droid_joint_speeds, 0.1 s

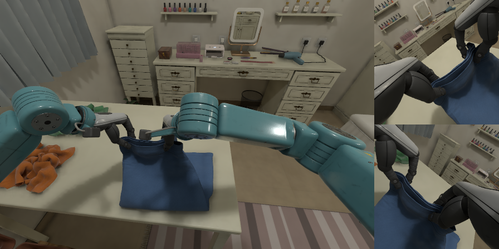R joints 81 19 -71 115 41 -91 85, 492 27 957, 1 26 -97, 100 7 3, 0, tips 16 38 123, 22 53 125, 8 53 125. L joints 61 42 -40 119 58 -83 40, 509 139 957, -6 -22 -97, -93 36 -2, 0, tips 18 -39 124, 21 -56 126, 8 -52 125. Torso joints 243. Base. Head -5 41. Camera 178 -7 1306, 75 -7 -65, -9 -100 0

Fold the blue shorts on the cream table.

[-0.04, 0.01, 0.00, -0.29, 0.08, 0.25, -0.27, 1.00, 0.000, 0.000, 0.000, 0.000, 0.000, 0.000, 0.000, 0.000, 0.000, 0.01, -0.08, -0.06, -0.27, -0.02, 0.07, -0.12, 1.00, 0.000, 0.000, 0.000, 0.000, 0.000, 0.000, 0.000, 0.000, 0.000, 0.000, 0.000, 0.000, 0.00, 0.00, 0.00]
